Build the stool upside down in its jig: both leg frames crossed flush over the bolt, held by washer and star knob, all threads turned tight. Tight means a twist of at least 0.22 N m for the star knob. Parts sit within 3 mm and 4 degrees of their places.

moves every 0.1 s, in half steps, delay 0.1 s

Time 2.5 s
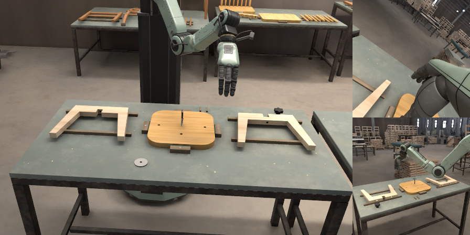C529 R557631556500600500491500400115t519487648i527625649m505626650r484626645e511617646

hold
R488502501500504500500t500503501i500496501m500496500r500496500
R472506502500508500500t500507501i500493501m500493500r500493500
R447510502503516499500t500510501i500491500m500490500r500490500
R422516503504524500500t500510500i500491500m500490500r500490500
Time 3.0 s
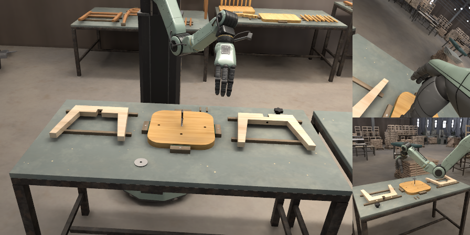C529 R553632556500600500487500401107t520493649i527619650m505620650r484620645e510618647

R403520505504530500500t500510500i500491500m500489500r500490500
R389524506504534500500t500510500i500490500m500489500r500490500
R382526507504536502500t500501500i500500499m500499500r500494500
R381526509505536503500t500510500i500496500m500498500r500495500
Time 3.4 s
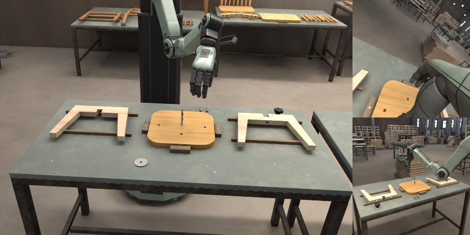C529 R530636557501600503463503407082t520505649i527606650m505606650r484607645e502622649

R383524510506536501500t500501500i500498500m500498500r500499500
R381524509504536500500t500503500i500494500m500495500r500497500
R381524509504536502500t500504500m500498500r500498500
R381524509505538503500t501517499i500491500m500496499
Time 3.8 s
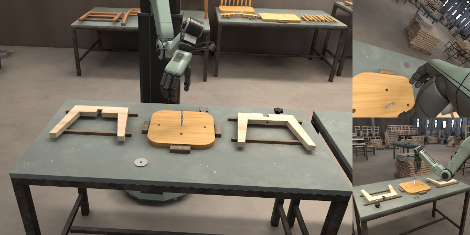C529 R504642559503600506439507421076t520509649i527603650m505604650r484604645e492626652

R383524510505538503500t500501500i500499500m500498500
R382524511505536503500i500502500
R382524511504536502500
R382524511504536502500
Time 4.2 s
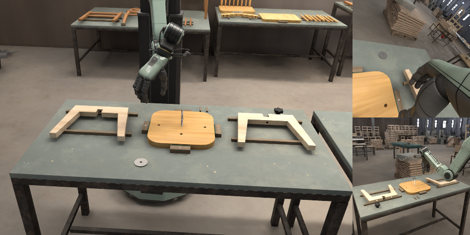C529 R478647562505599509420509441070t520512649i527601650m505602650r484603645e484627652

R381524513504536502500
R381524513504536502500t500499500
R383524514504536502500
R382522516504536502500
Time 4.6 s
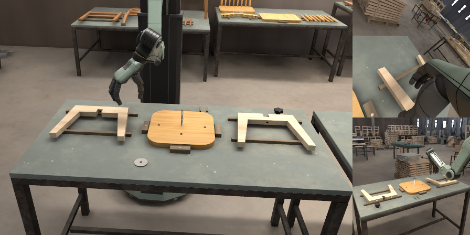C529 R452652565507599510407510466072t519511649i527602650m505602650r484603645e476627652

R382522516504534502500
R384524517504534502500
R384524517502536501500
R384524517501536503500
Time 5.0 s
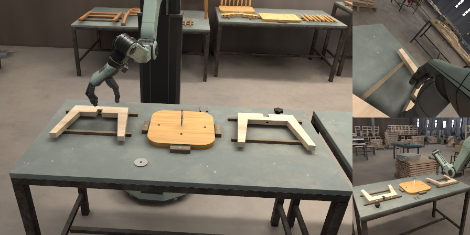C529 R426658568510599511401511493072t519510649i527602650m505602650r484603645e467626649

R383524519503534504500
R384528520504534502500
R397532517502532501500
R414538514501526503500
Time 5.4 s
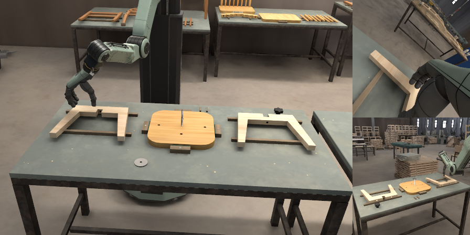C529 R400664573513599510403511520072t519510649i527602650m505602650r484603645e456621644

R437534513501518503500
R460524509499512502500
R479512502
R493504501499502502500
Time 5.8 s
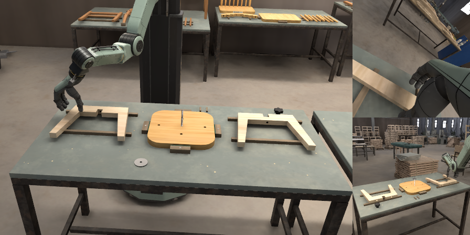C529 R388671575514599508406511532072t519510649i527602650m505602650r484603645e448618642

hold
hold
R501502498i500499500
R501510498t500503500i500496500m500496500r500496500
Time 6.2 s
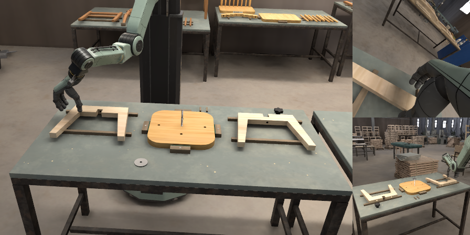C529 R387671575513599508406510532072t519510649i527602650m505602650r484603645e448618641

R500520500t500504500i500495500m500495500r500495500
R502532501i500495500m500495500r500495500
R502538501t500504500i500495500m500495500r500495500
R501532498t500504500i500495500m500495500r500495500
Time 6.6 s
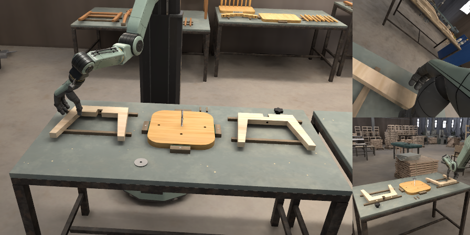C529 R387676575513599508406510532064t520514649i527597650m505597650r484598645e448618642

R500520500t500504500i500495500m500495500r500495500
R500510500t500504500i500495500m500495500r500495500
Rt500504500i500495500m500495500r500495500
Rt500504500i500495500m500495500r500495500
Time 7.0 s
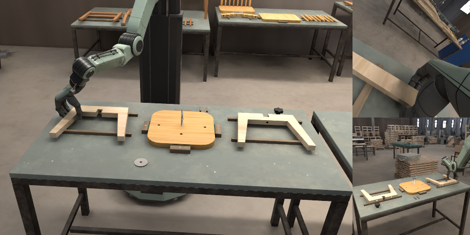C529 R387680575513599508406510532052t520519649i527590650m505590650r484591645e448618642

Rt500505500i500495500m500495500r500495500
Rt500505500i500496500m500495500r500500499
Rt500505500i500496500m500501500r500501500
Rt500501500i500496500m500502500
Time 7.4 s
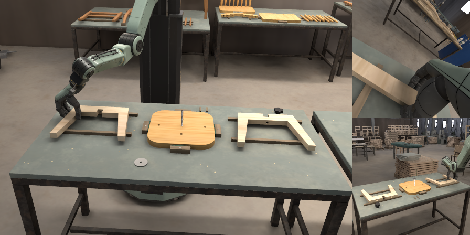C529 R387680575513599508406510532042t520524649i527584650m505585650r484588645e448618642

Ri500496500
Rt500503499i501500500m500499500
Rt501515497i500495499m500495499r500498499
Rt502526494i500488497m500492498r500496499
Rt503533491i499483495m500490497r500496499
hold
Ri499482495m500489497r500496499
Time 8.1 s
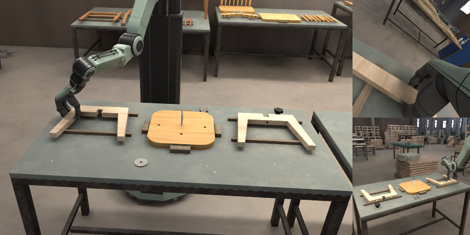C529 R388680575513599508406510532036t520528649i527581650m505585650r484589645e448618642

hold
hold
R500482500
R502460501
R508436497497500501500
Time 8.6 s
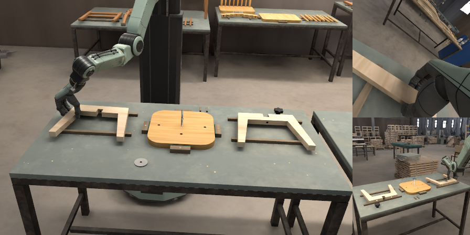C529 R387678575513599508406510532036t520527649i527581650m505585650r484587645e448618642

R518420496491500500500t502533490m501491497r500497500
R539426493482502500500
R561440491473502500500t500533490r500498500
R573448490469500500500
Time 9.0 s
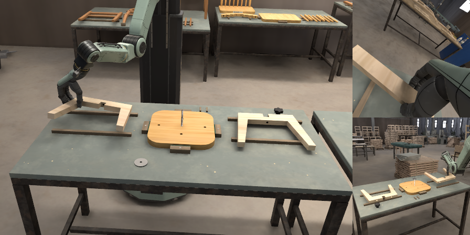C529 R394663573510599498406511532036t521527649i527581650m505584650r484585645e451620645

R578442488464500500500
R585438487461500498500
R591434488458500499500r500497500
R595432490458500499500
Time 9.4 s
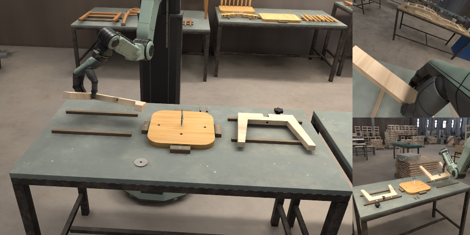C529 R411650570508595470405516528036t520527649i527581650m505584650r484586645e461628655

R597432491456500498500
R595432490456500498500
R594430492456500498500r500495499
R593430494454500497500
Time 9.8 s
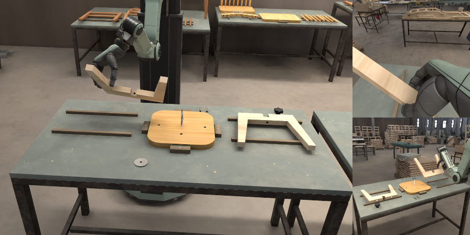C529 R430637567506583445405522522037t518527649i527581650m505584650r484587645e470633666

R593430494454498497500
R593430494454498497500
R590430495454498497500
R590430495454498497500t506533490i500484495
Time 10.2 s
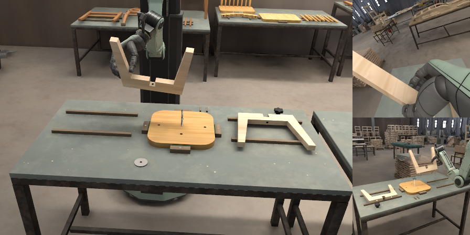C529 R453618564505556418404527512037t516527649i527580650m505585650r484588645e476635675

R589430496457498496500
R587430497457496496500t508533490
R578438497462496496500
R564448497466496496500
